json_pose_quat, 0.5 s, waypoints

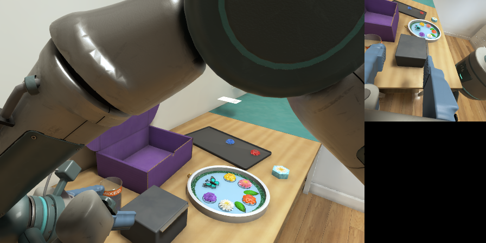R 503 139 955, -8 -86 -50, -100 9 1, 80. Base. Camera 204 350 1292, 60 -71 -37, -75 -66 5
{"arm": {"position": [0.503, 0.139, 0.955], "rotation": [0.371, 0.586, -0.637, 0.337], "gripper": 0.080}, "base": [0.000, 0.000, 0.000]}

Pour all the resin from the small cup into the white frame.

{"arm": {"position": [0.620, 0.118, 0.921], "rotation": [0.369, 0.587, -0.637, 0.338]}}
